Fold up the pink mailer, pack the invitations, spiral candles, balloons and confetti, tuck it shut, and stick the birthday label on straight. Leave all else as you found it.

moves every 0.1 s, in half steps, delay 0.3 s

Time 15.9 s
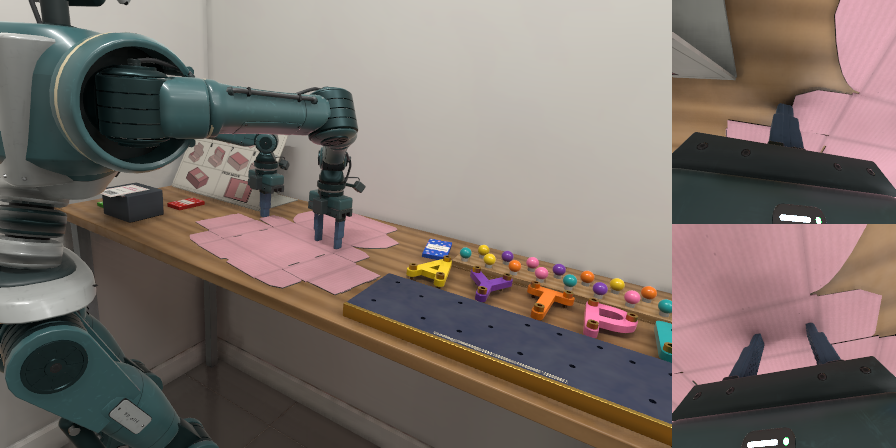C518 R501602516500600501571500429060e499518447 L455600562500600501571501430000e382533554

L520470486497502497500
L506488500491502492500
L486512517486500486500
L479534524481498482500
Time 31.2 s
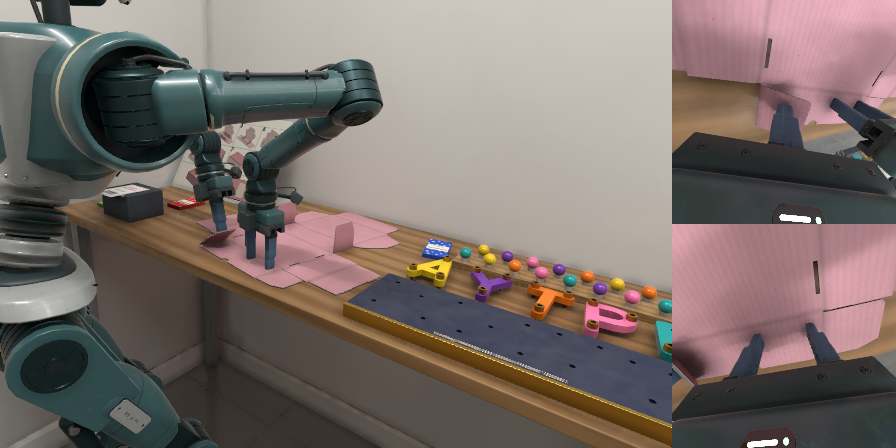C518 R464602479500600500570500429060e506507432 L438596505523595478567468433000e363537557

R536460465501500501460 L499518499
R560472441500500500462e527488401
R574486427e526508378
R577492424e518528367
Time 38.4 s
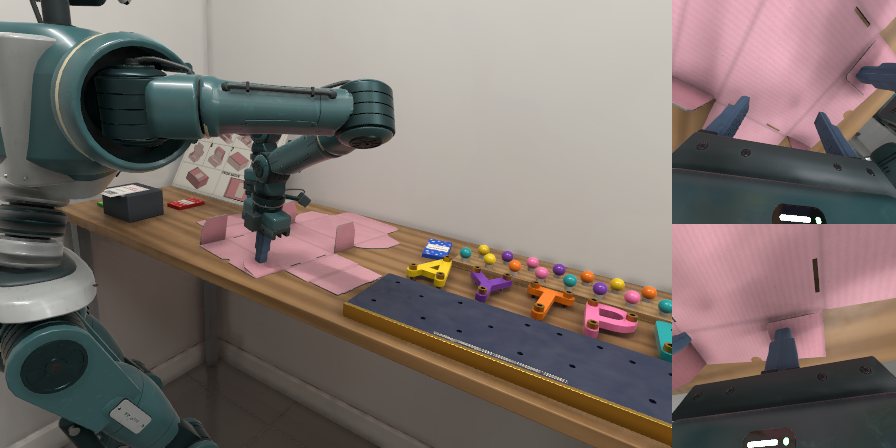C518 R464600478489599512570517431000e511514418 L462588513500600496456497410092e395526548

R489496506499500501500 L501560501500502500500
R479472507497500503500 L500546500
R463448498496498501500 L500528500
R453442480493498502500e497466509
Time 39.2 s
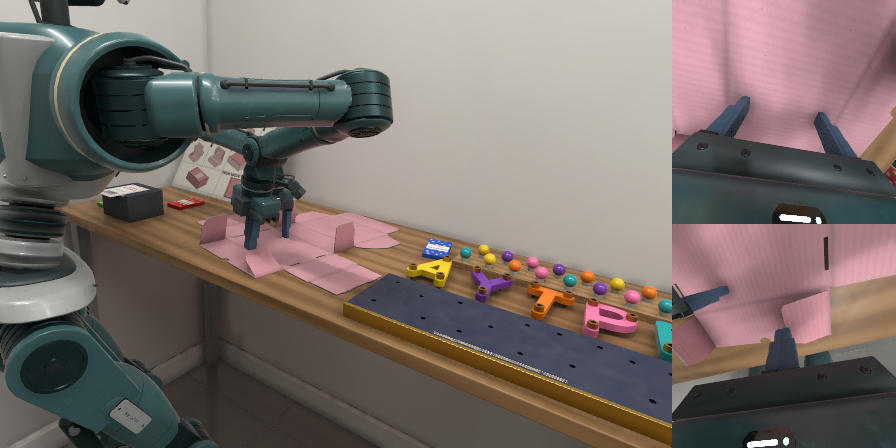C518 R457592477488599509571515431000e510510421 L465602515501600501430501429091e398532545

R549526450493498502500e509506431
R545520474e502506455
R530512490
hold
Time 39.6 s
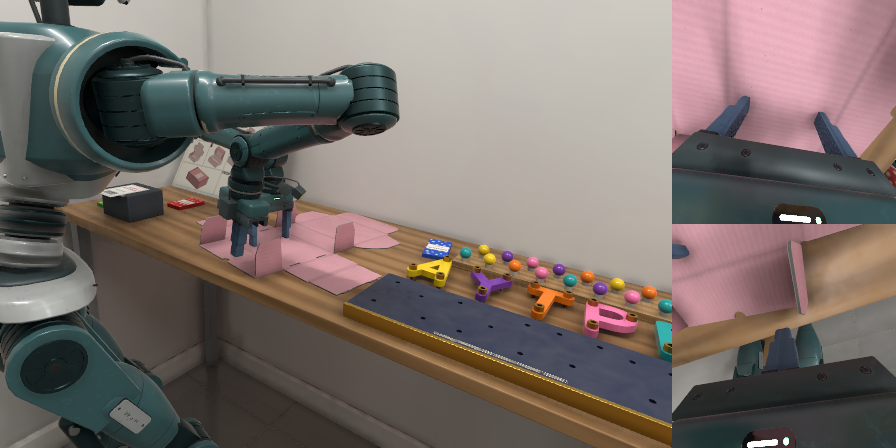C518 R455592462487599503571512430000e512509411 L465602515501600501430501429091e398532545

hold
hold
R503502503
hold
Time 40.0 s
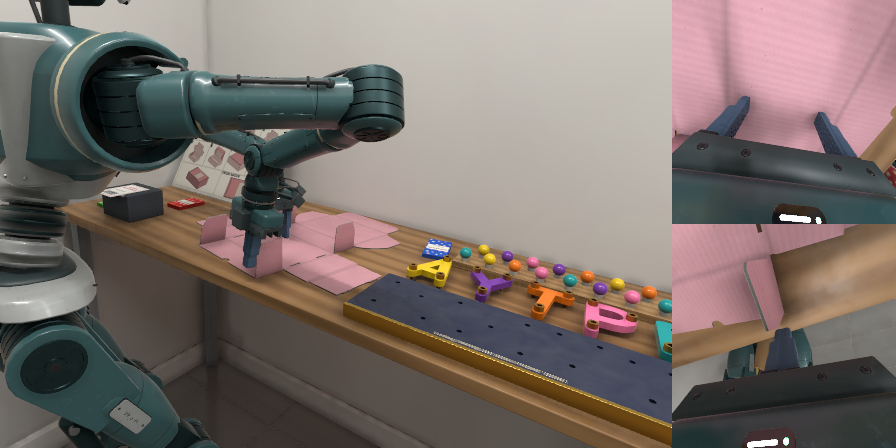C518 R461595458487599502571511430000e512509404 L465602515501600501430501429091e398532545

R504504504
hold
R504502504
hold
hold
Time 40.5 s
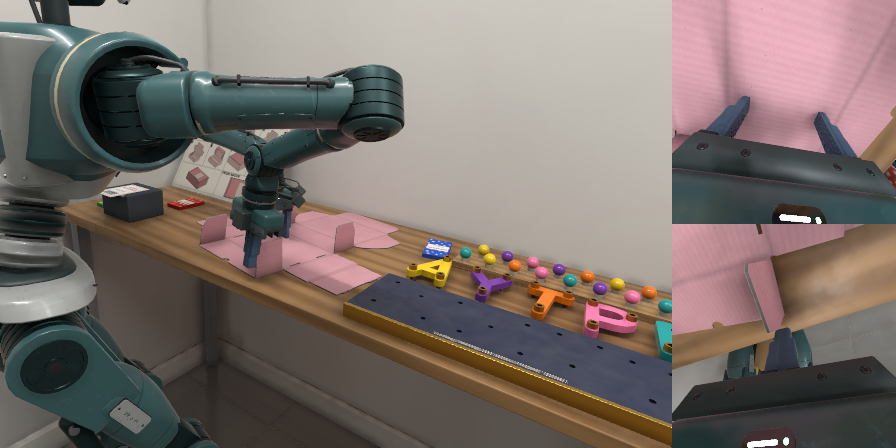C518 R461595458487599502571511430000e512510404 L465602515501600501430501429091e398532545

R504502504
R507498507499502501500
R513482513
R520466519
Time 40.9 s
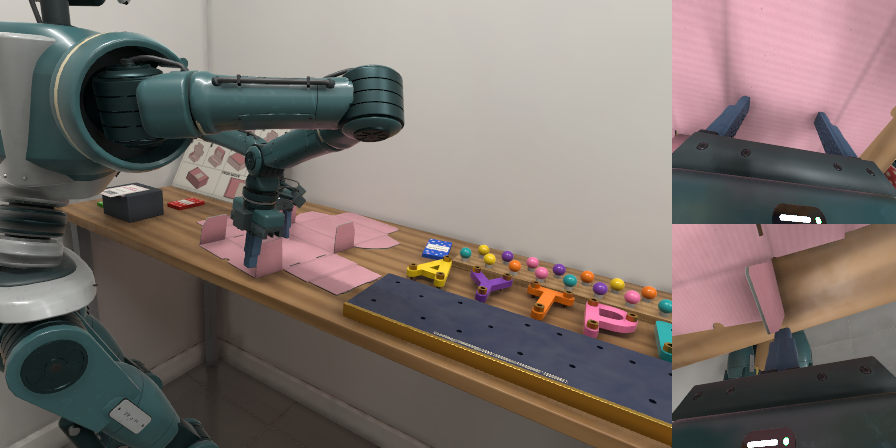C518 R462595458487599502571511430000e512510405 L465602515501600501430501429091e398532545

R529458528
R539458538
R549464544
R553474551
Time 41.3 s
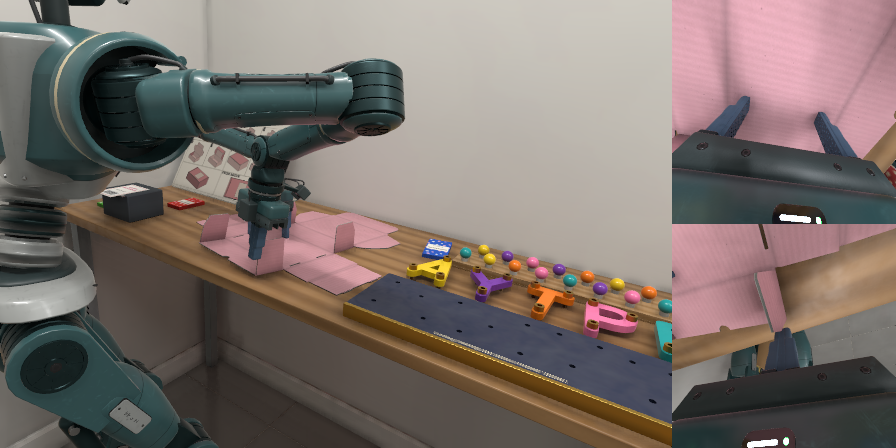C518 R464590461486599501570511430000e512508404 L465602515501600501430501429091e398532545

R560492558
R563508558e499500530
R559526551e498506537
R552538544
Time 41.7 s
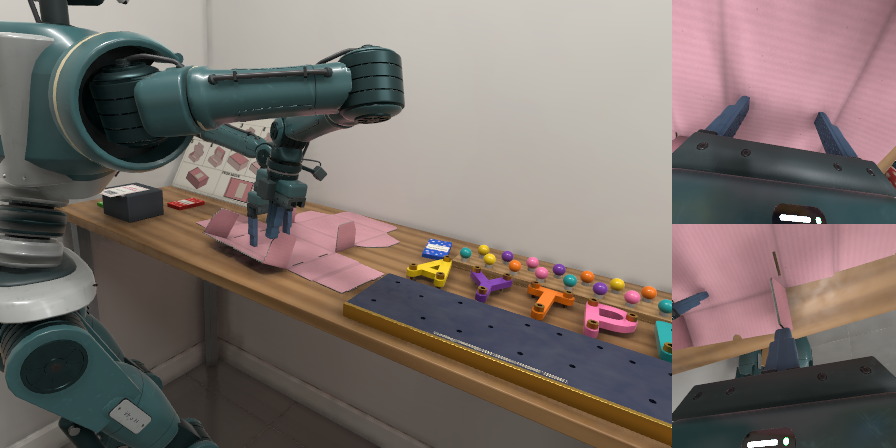C518 R472581469485599501570511430000e511504405 L465602515501600501430501429092e398532545

R536542529499500499500
R524534518
R523508517497500497500
R532482525497500494526
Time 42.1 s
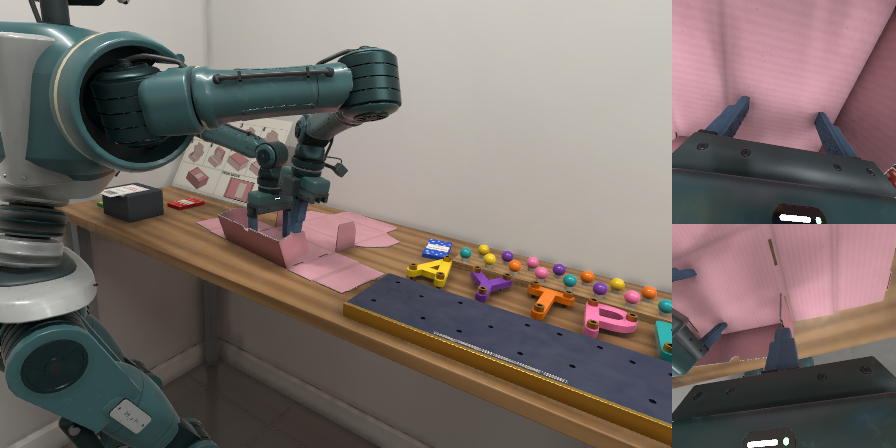C518 R483583481486599502570511430000e511504411 L465602515501600501430501429092e398532545

R550472549498500490500
R563484561498500490500
R572496567498500490500e487496557
R575502567498500490500
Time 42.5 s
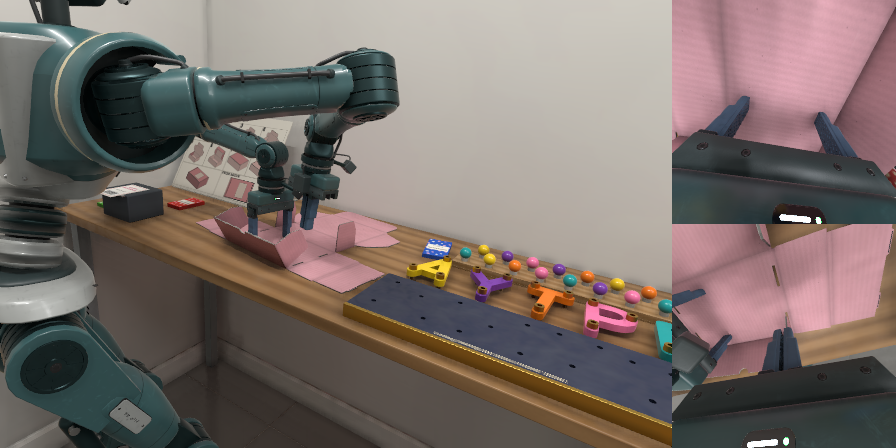C518 R489581486490599502570509430007e511504414 L465602515501600501430501429092e398532545

R573506568498500490500
R572512567498500490500
R559534554
R543558539
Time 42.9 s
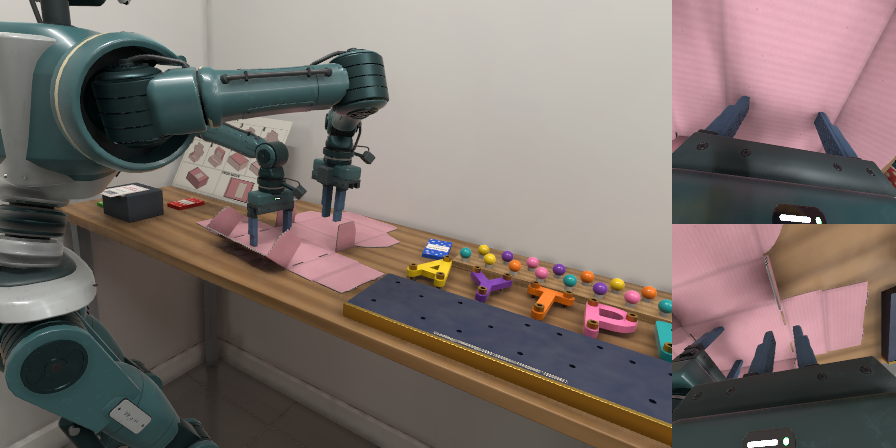C518 R503579500496600500571503430026e508504426 L465602515501600501430501429092e398532545

R524566521
R510558510e492528517
R503536503
hold
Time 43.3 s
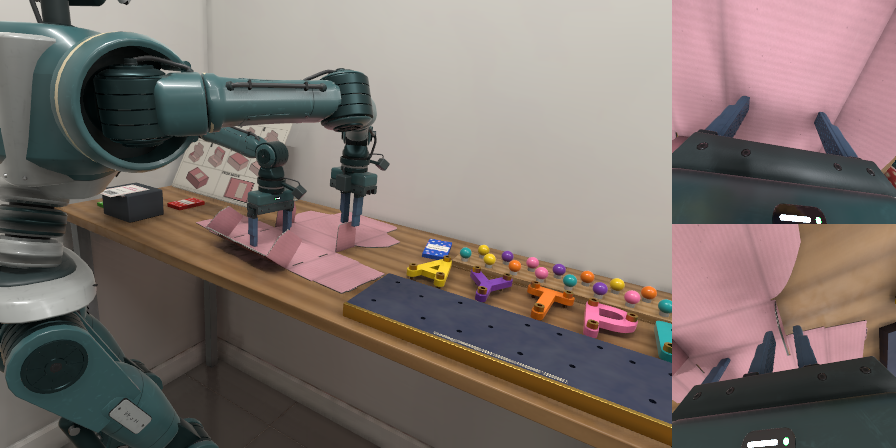C518 R514587510500600500571500430026e504511438 L465602515501600501430501429092e398532545

hold
R501504501500500500495
hold
R501504501500500500495
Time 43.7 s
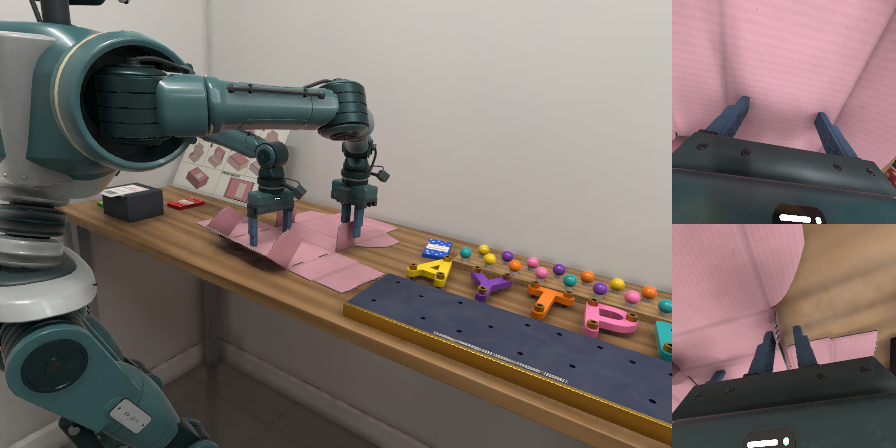C518 R514593510500600500571500430026e503515440 L465602515501600501430501429092e398532545

R501502501
R501502501500500500495
hold
R503502500500500500497
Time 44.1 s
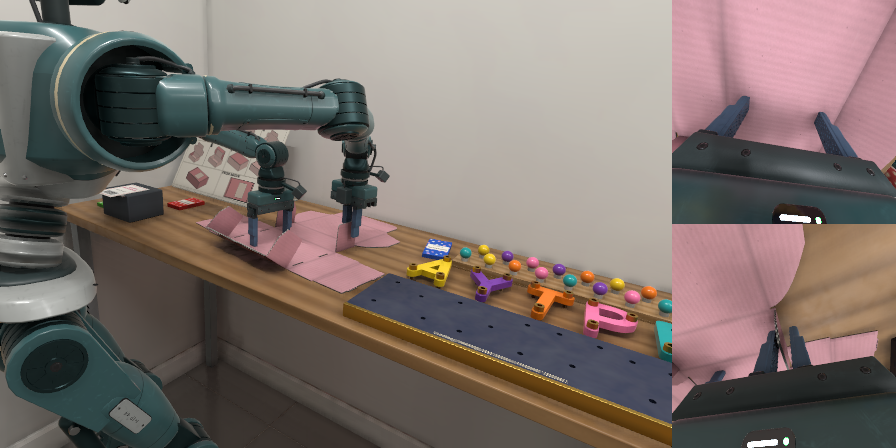C518 R514593510500600500571500430017e503515440 L465602515501600501430501429092e398532545

hold
R503502500499502501497
hold
R507502496
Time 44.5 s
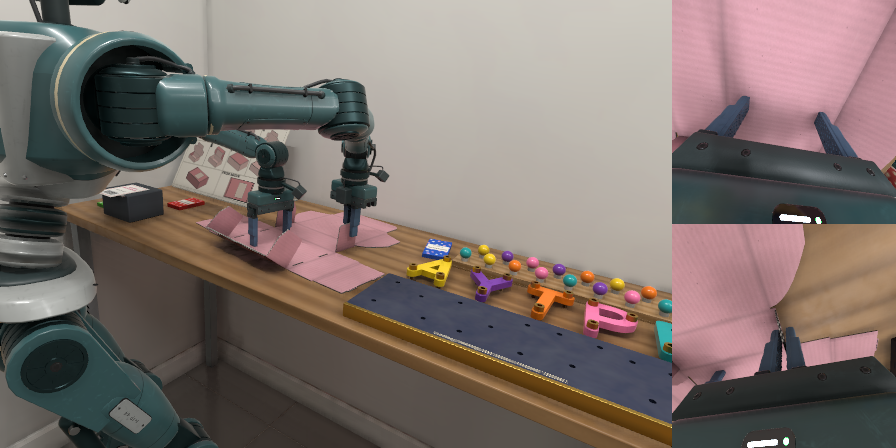C518 R514593510500600500571500430008e503515440 L465602515501600501430501429092e398532545

R498494490
R488484480499500499497
R474476466
R460470458
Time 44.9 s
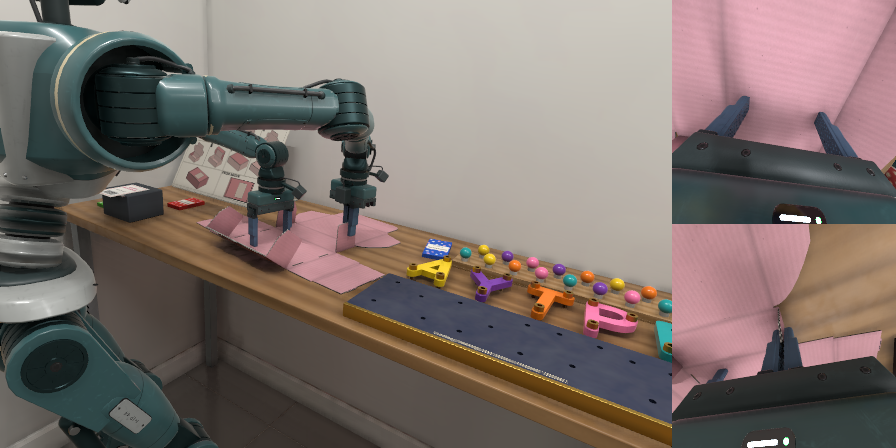C518 R513593510499600501571501430003e503515440 L465602515501600500430501429092e398532545

R447478451496500501505e515466456
R440490450e511474466
R438508449500496503500e511482463
R441528451504496499505e511496463
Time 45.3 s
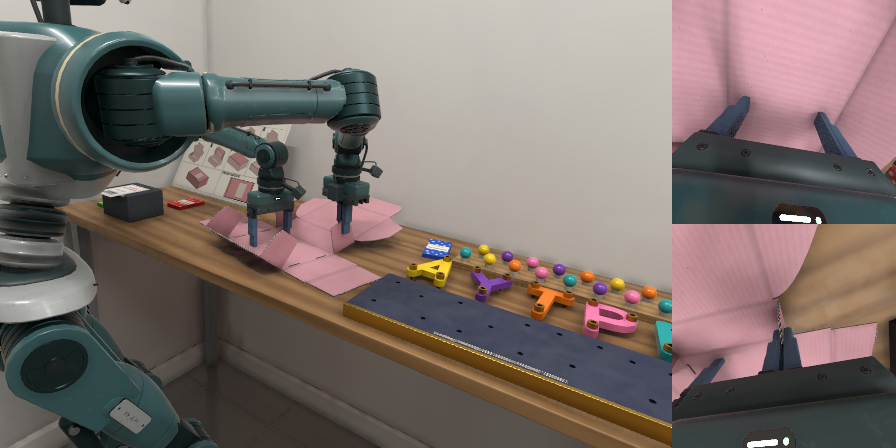C518 R509589503503600502570500428003e506510432 L465602514501600500428501431091e398532545

R448546456507496493500
R458554465508498491500
R474552478506498497500
R487544490
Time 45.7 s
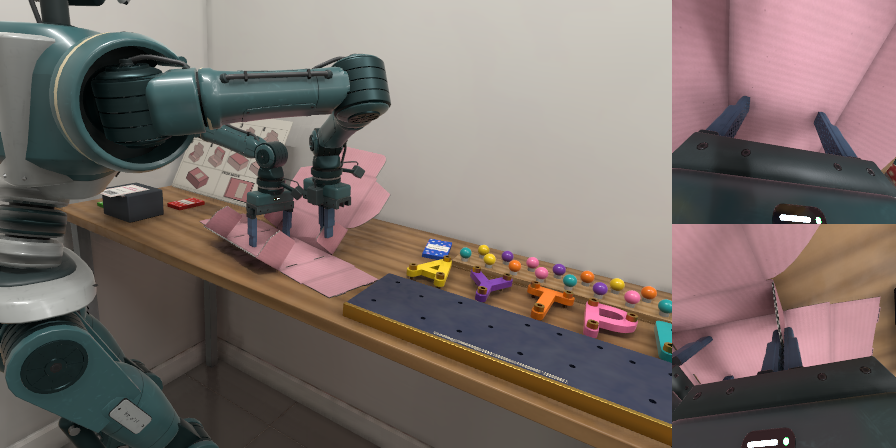C518 R498590494507600506570500429003e509506424 L465602514501600500428501431091e398532545

R494532497
hold
hold
hold
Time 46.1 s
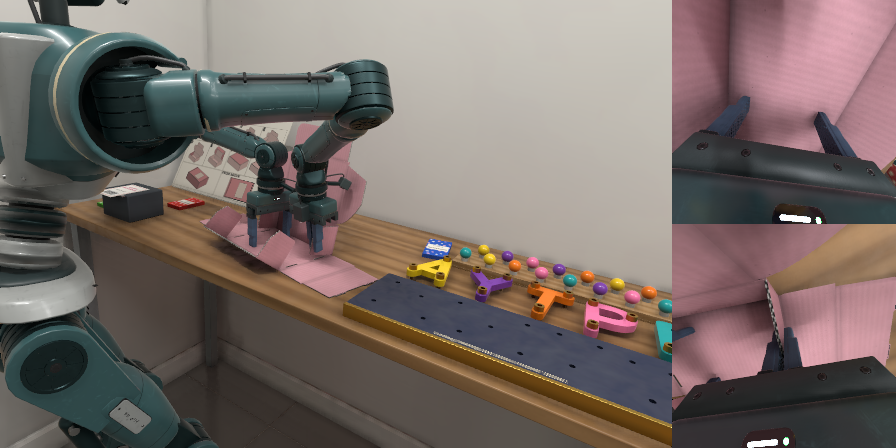C518 R494597489511599511570500428003e510508421 L465602514501600500428501431091e398532545

R501514504499498501490 L496498510500494503460
L496466510500496503460
L500426506499498501460e497458511
L500402500500500500460e496444513
